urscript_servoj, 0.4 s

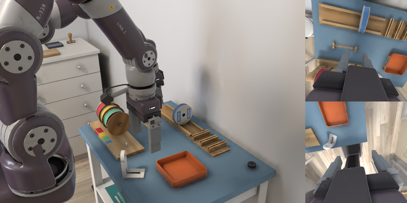R joints -10 -1 24 123 0 34 10, 329 -142 243, 0 0 -100, 0 -100 0, 94. L joints 3 40 21 78 1 32 -3, 561 214 149, 17 0 -99, 1 -100 0, 41. Torso joints 738. Base. Camera 30 -762 681, 42 80 -44, 87 -49 -5
servoj([-0.1739, -0.0226, 0.4268, 2.1416, -0.0026, 0.5950, 0.1760]) # right
rq_move(0) # right
servoj([0.0535, 0.6998, 0.3581, 1.3588, 0.0184, 0.5575, -0.0600]) # left
rq_move(145) # left
set_torso([0.738])
set_base([0.000, 0.000, 0.0000])

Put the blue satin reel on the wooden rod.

servoj([-0.1739, -0.0234, 0.4267, 2.1426, -0.0018, 0.5957, 0.1753]) # right
servoj([0.0282, 0.9469, 0.2535, 1.0622, 0.0073, 0.5880, -0.0254]) # left
rq_move(133) # left
set_base([0.000, 0.000, -0.0003])
